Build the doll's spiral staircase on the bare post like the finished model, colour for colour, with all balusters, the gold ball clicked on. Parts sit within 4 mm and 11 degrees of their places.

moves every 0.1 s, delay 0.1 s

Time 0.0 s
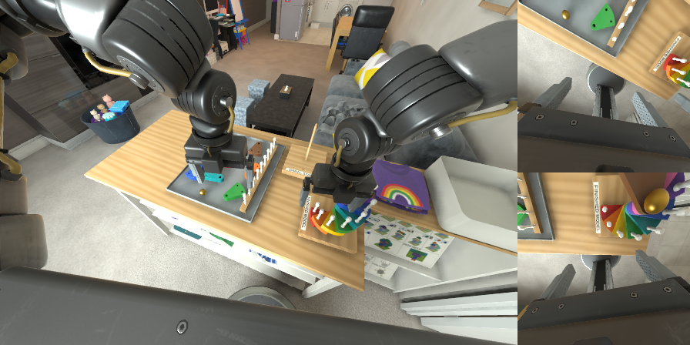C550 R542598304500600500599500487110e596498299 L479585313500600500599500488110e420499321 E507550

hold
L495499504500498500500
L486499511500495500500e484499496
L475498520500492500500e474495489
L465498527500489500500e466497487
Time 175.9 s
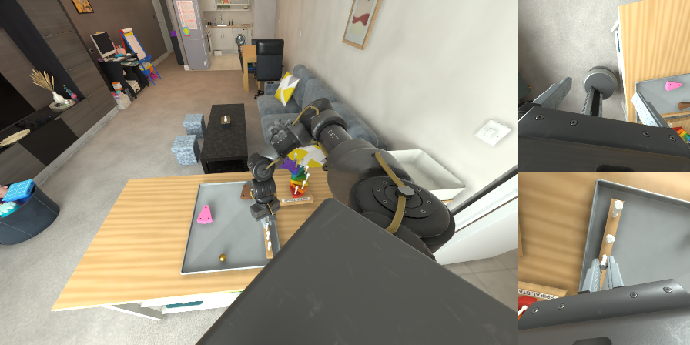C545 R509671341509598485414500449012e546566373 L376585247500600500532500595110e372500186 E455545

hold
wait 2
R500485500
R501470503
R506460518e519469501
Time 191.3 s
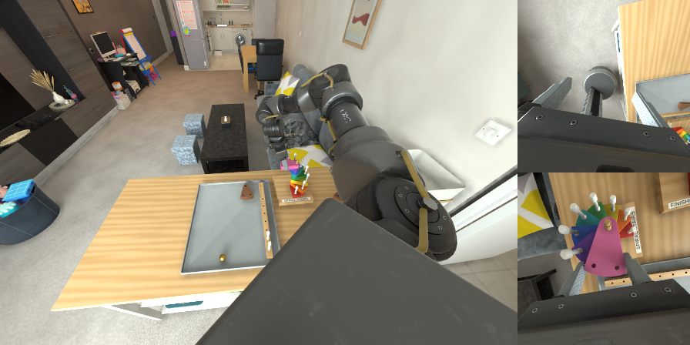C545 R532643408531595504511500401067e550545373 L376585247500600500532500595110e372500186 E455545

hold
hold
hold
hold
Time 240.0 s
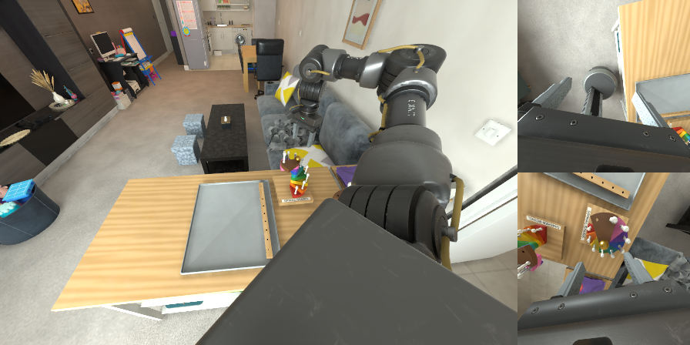C545 R546609404501600500438500578070e585531360 L376585247500600500532500595110e372500186 E455545

hold
hold
hold
hold
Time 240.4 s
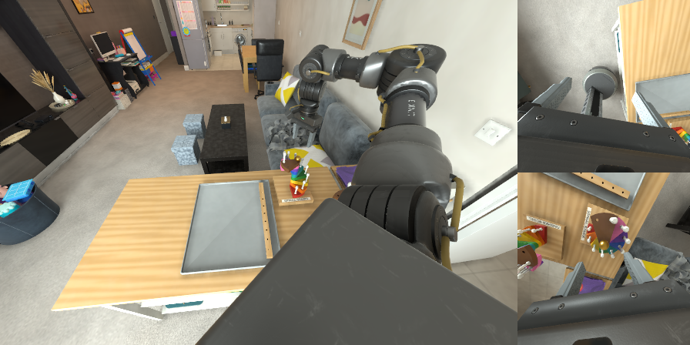C545 R546608404501600500438500578070e585531360 L376585247500600500532500595110e372500187 E455545

hold
hold
hold
hold
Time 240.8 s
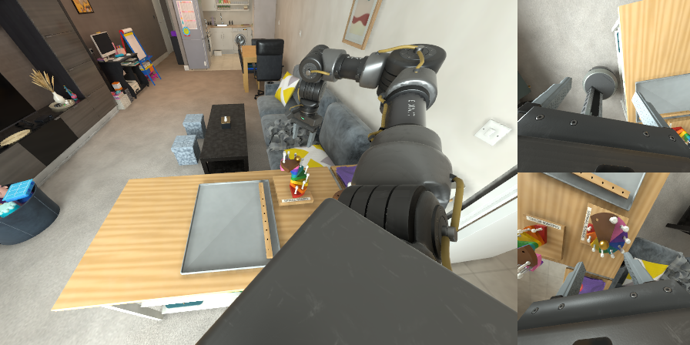C545 R546609404501600500438500578070e585531360 L376585247500600500532500595110e372500186 E455545

done
